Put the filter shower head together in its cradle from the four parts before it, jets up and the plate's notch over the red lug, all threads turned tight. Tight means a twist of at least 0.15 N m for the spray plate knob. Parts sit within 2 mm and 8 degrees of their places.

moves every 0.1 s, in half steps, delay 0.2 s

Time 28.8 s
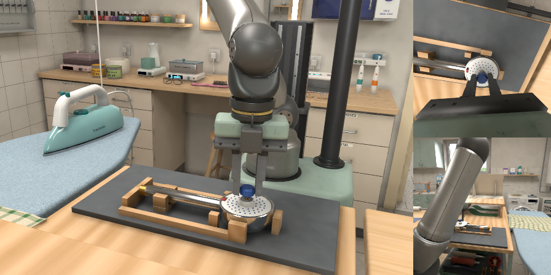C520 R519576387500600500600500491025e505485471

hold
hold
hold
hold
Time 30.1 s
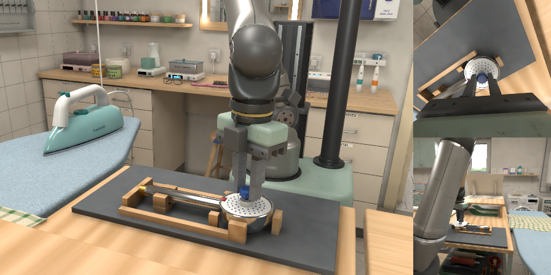C520 R519576387500600500558500419025e516480470

R500502500502604500500
R500502500502602500500
R500502500500602500500
R500502500500604500500
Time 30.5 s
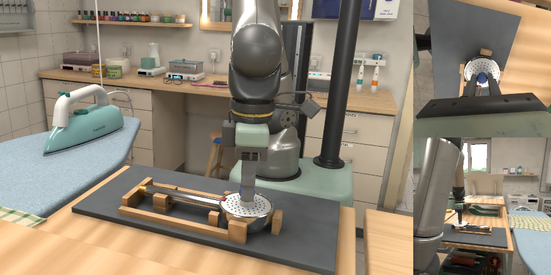C520 R519576387500600500473500404025e526478468

R500502500502604500500
R500502500502604500500
R500502500500604500500e506500498
R500502502500604500500
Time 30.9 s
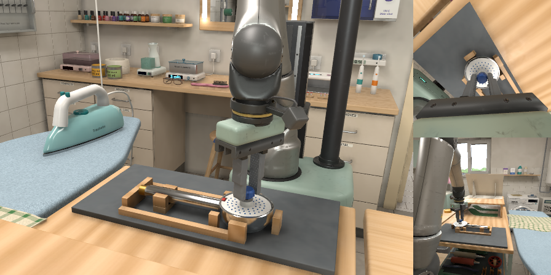C520 R519576387500600500417500444025e529477468

R500502502500604498500
R500502500500602500500
R500502500500602498500
R500502500500604498500
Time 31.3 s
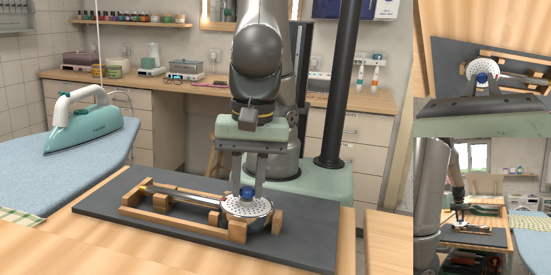C520 R519576387499600500402499520025e531477467

R500502500500604500500
R500502500500604500500
R500502500500604500500
R500502500500604500500
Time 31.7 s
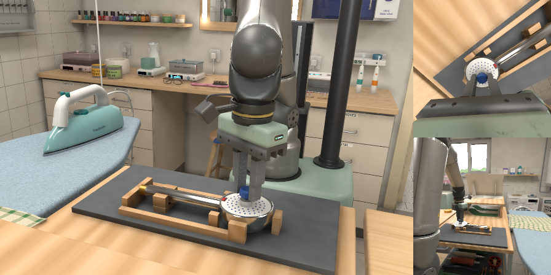C520 R519576387500600500446500584025e534477467

R500502500500604500500
R500502500500602500500
R500502500500604500500
R500502500500604500500
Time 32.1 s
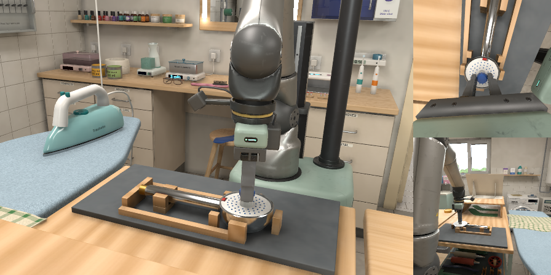C520 R519576387500600500522500598025e535477466

R500502500500604500500e500498500
R500502500500602500500
R500502500500602500500
R500502500500598500500
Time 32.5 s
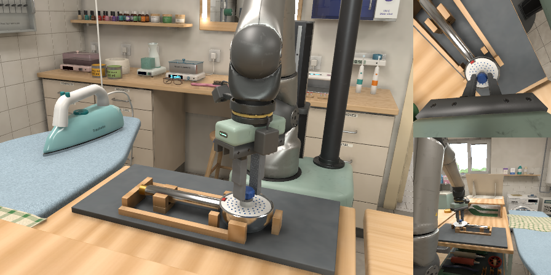C520 R519576387500600500585500553025e536476466

R500502500500566500500
R500502500500532500500
R500502500500518500500
R500502500500516500500e518500495
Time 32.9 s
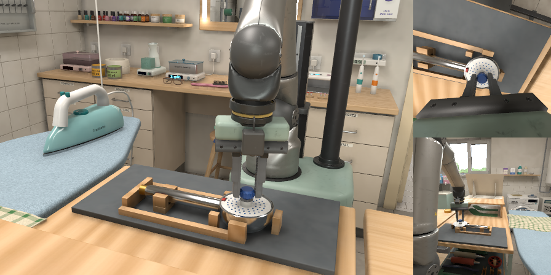C520 R519576387500600500600500494025e538476466

R500502500500514500500e532500492
R500504500500512500500e535500490
R500502500500512500500e533500490
R500502500500508500500
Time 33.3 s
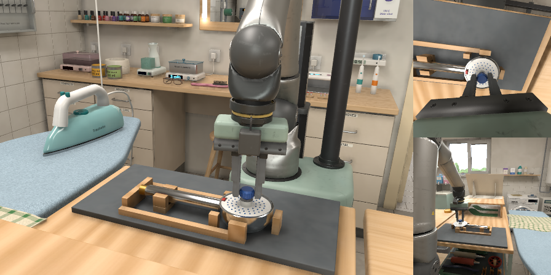C520 R519576387500600500599500484025e541476465

hold
hold
R500502500500500500510
hold
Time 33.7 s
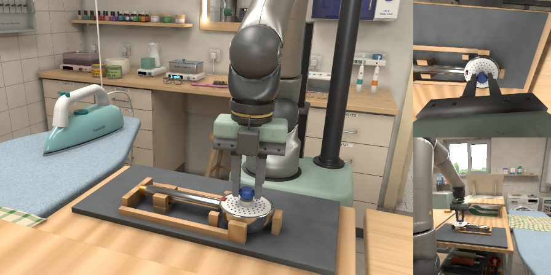C520 R519576387500600500598500479025e545476463

hold
hold
R500498500500494500500
R500500500500472500500
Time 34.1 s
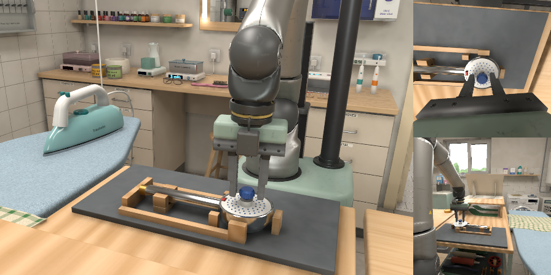C520 R519577387500600500598500479035e545476463

R500500500500446500500
R500500500500420500500
R500500500500404500500
R500500500500396500500
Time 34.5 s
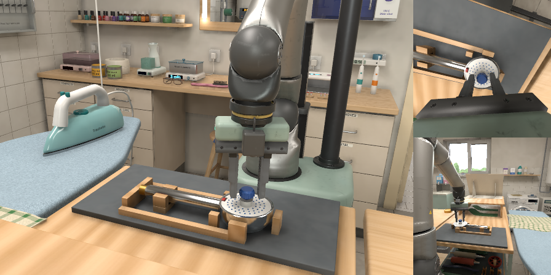C520 R519577387500600500600500508035e545476463

R500500500500394500500
R500500500500394500500
R500500500500396500500
R500500500500396500500
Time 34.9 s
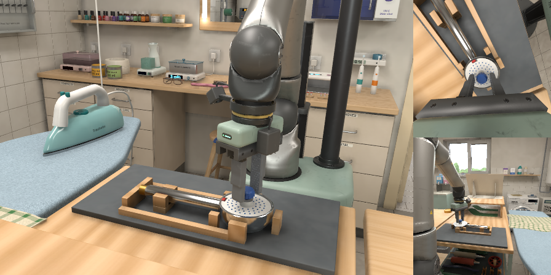C520 R519577387500600500564500577035e544476464

R500500500500394500500
R500500500500394500500
R500500500500394500500
R500500500500396500500
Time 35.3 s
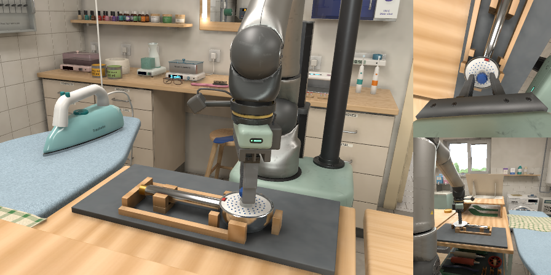C520 R519577387500600500478500598035e543476464

R500500500500396500500
R500500500500394500500
R500500500500394500500
R500500500500394500500
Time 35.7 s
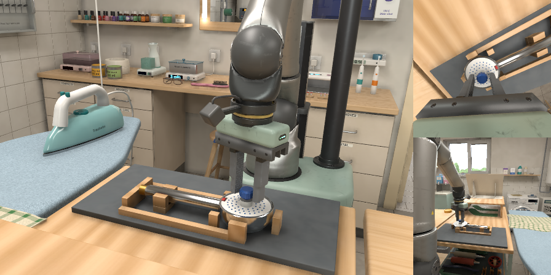C520 R519577387500600500415500552035e542476464

R500500500500394500500
R500500500500394500500
R498500500500396500500
R500500500500396500500
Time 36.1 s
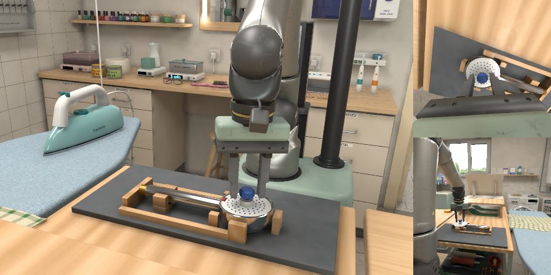C520 R519577387500600500401500483035e541476465

R500500500500394500500
R500500500500394500500
R500500500500394500500
R500500500500394500500
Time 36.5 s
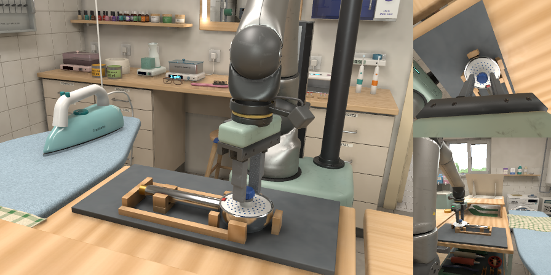C520 R519577387500600500444500417035e540476465

R500500500500396500500
R500500500500396500500
R500500500500394500500
R500500500500394500500
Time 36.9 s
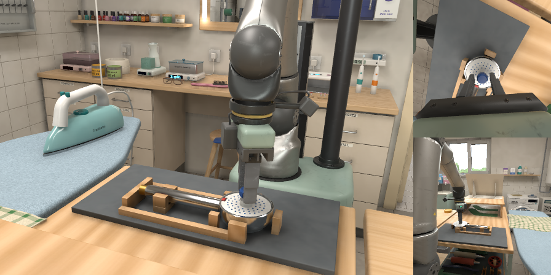C520 R519577387500600500521500402035e539476465

R498500500498402500500
R500500500498430500500
R500500500500462500500
R500500500500476500500
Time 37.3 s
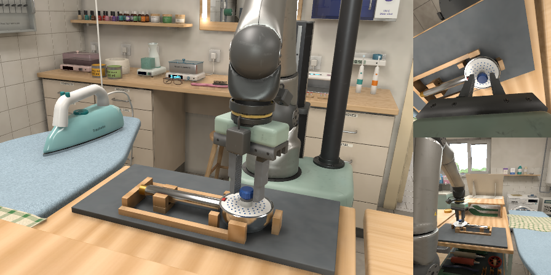C520 R519577387500600500582500443035e538476465

R500500500500480500500
R500500500500480500500
R500502498500480500500e486502501
R500502500500480500500e468504506
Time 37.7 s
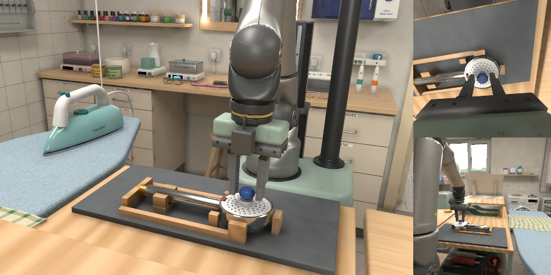C520 R519577387500600500592500460035e538476466

R498500502500480500500e453506509
R500500500500478500500e447508511
R502500500500476500500e441512511
R502500500500468500500e417520514
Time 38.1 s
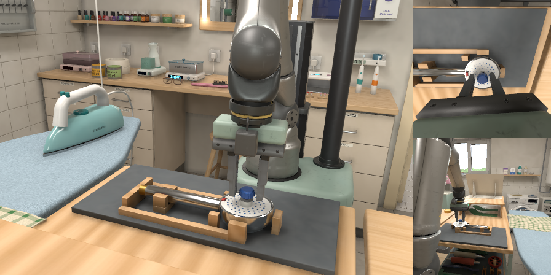C520 R519577387500600500597500478035e528477468

R500500500500460500500e397532512
R498498498500472498500e425526510
R502498498500490498500
R504498500500498500500
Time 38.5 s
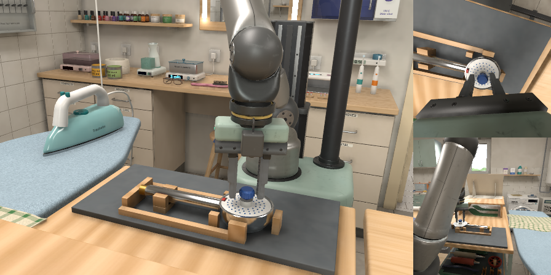C520 R519577387500600500600500500035e514481470

R502500500500500500482
hold
hold
hold
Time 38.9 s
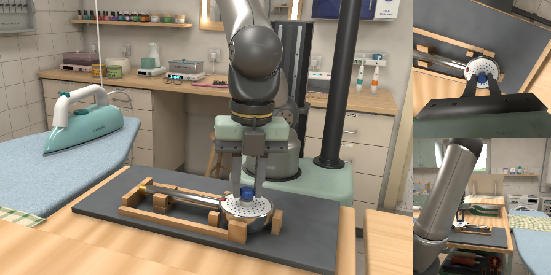C520 R519577387500600500600500502024e511483470

R500500500500502500491
R500500500500524500500e488504501
R500500500500550500500
R500500500500576500500
R500502500500596500500
R500502500500602500500
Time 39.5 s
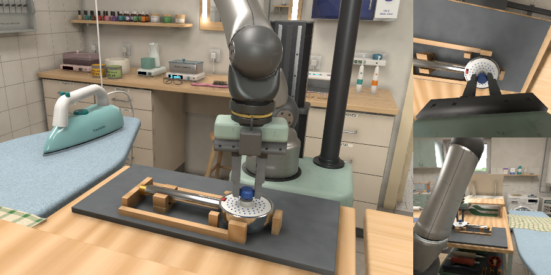C520 R519577387500600500599500483024e510483470

R500502500500604500500
R498502500500604500500
R498502500500604500500
R498502500500604500500
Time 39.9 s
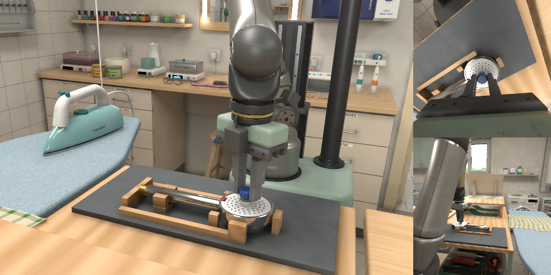C520 R519577387500600500560500420024e520479469

R498502500500604500500
R498502500500604500500
R498502500502604500500
R498502500502604500500
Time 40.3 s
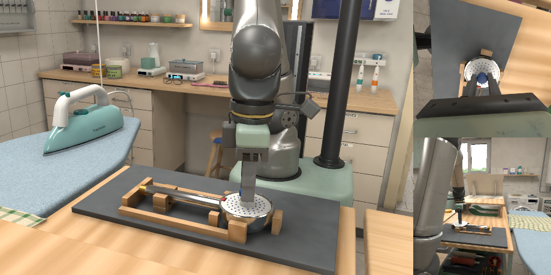C520 R519577387500600500484500401024e527478468

R500502502500604500500
R500502502500604500500
R500502502502604500500
R500502500502606500500
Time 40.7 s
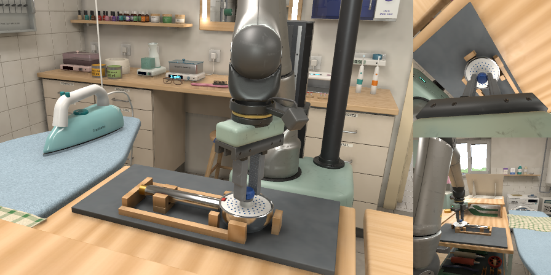C520 R519577387500600500418500443024e530477467

R500502502500606500500
R500500502500604500500
R500502502500604498500
R500502500500604498500
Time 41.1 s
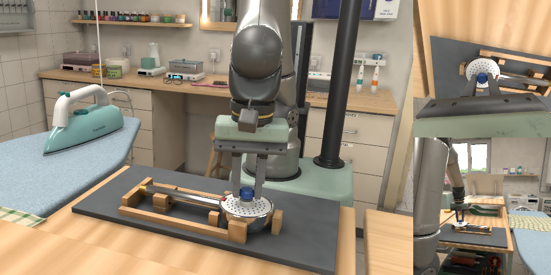C520 R519577387500600500402500520024e533477467

R500502500502604500500
R500502500502604500500e498502498
R500500500500604500500
R500502500500604500500
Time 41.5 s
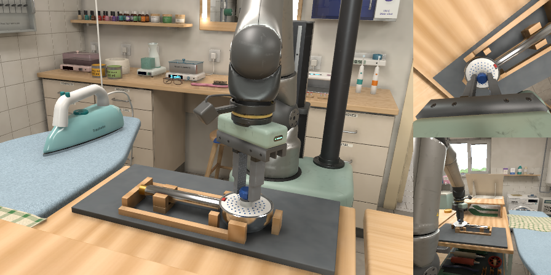C520 R519577387500600500454499589024e535477466

R500502500500604500500
R500502500500606500500
R500502500500606500500
R500502500500604500500
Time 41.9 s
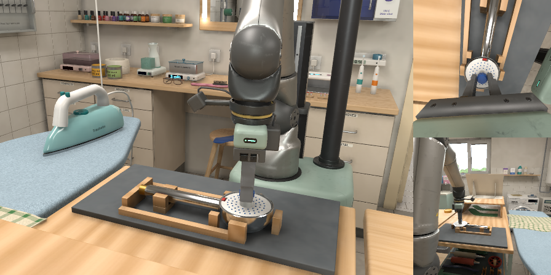C520 R519577387500600500522500597024e536477466

R500502500500604500500
R500502498500604500500
R500502498500600500500
R500502498500572500500
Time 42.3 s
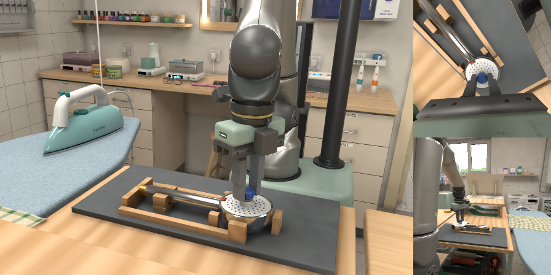C520 R519577387500600500586500551024e537476466

R500502498500538500500
R500502498500522500500
R500502500500520500500
R500502500500518500500e516498497
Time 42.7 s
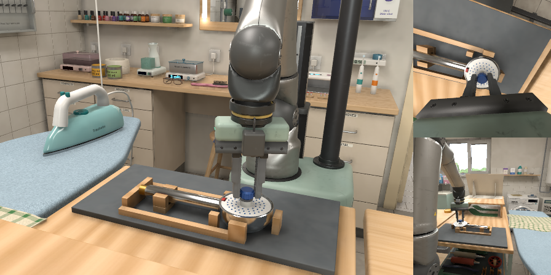C520 R519577387500600500600500499024e538476465

R500502500500514500500
hold
hold
R500500498500498500510
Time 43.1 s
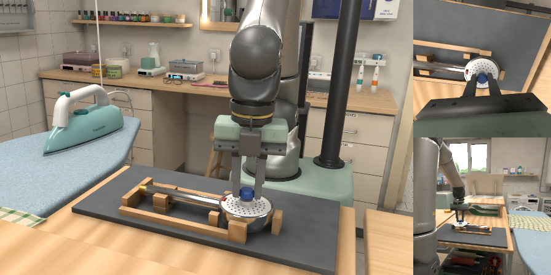C520 R519577387500600500599500485024e540476465

hold
hold
R500500500500500500500
R500500500500496500500
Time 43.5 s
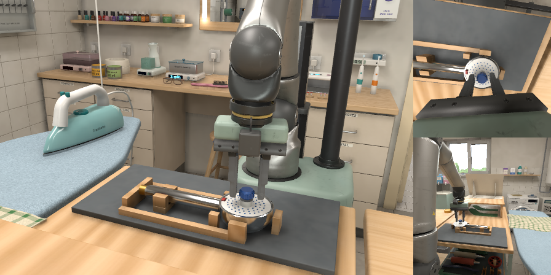C520 R519577387500600500599500485034e540476465

R500500500500474500500
R500500500500446500500
R500500500500420500500
R500500500500402500500
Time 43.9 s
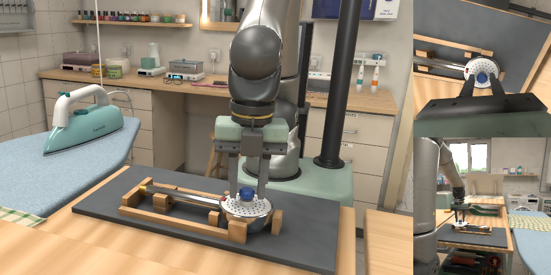C520 R519577387500600500600500506034e540476465

R500500500500396500500
R500500500500396500500
R498500500500394500500
R500502500500394500500
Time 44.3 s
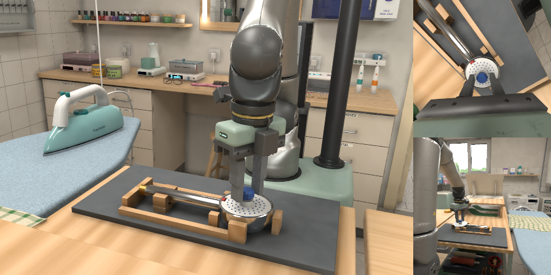C520 R519577387500600500567500574034e539476465

R500502500500394500500
R500500500500394500500
R500500500500394500500
R500500500500396500500
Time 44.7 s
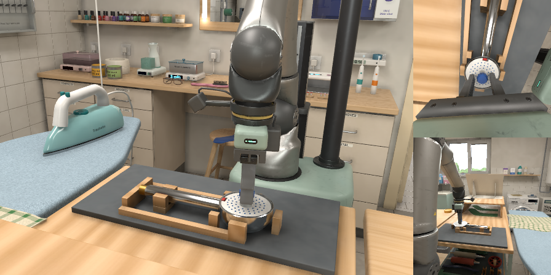C520 R519577387500600500502500600034e539476465

R500500500500396500500
R500500500500394500500
R500500500500394500500
R500500500500394500500
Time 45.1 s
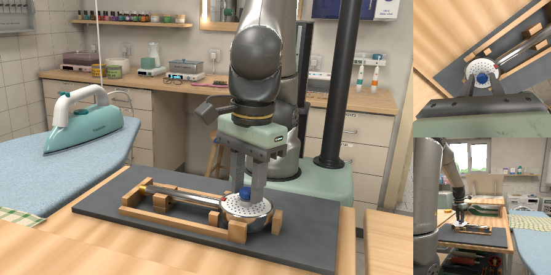C520 R519577387500600500429500571034e538476465

R500500500500394500500
R500500500502394500500
R500500500500394500500
R500500500500396500500
